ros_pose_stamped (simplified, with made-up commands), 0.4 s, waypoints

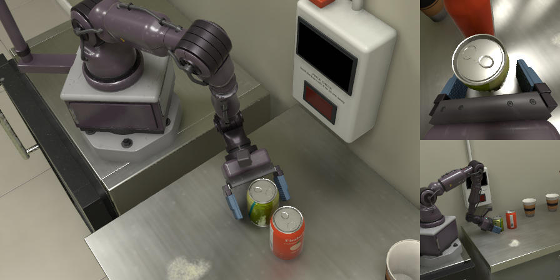R 214 319 28, 76 40 -51, 47 -88 0, 94. Camera 748 364 941, -60 -15 -79, -12 99 -9
pose: {position: {x: 0.2142, y: 0.3187, z: 0.0284}, orientation: {x: -0.844, y: -0.210, z: -0.479, w: 0.120}}
gripper: {position: 0.0940}

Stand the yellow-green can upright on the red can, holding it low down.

pose: {position: {x: 0.2150, y: 0.3189, z: 0.0281}, orientation: {x: -0.844, y: -0.209, z: -0.478, w: 0.120}}
gripper: {position: 0.0610}
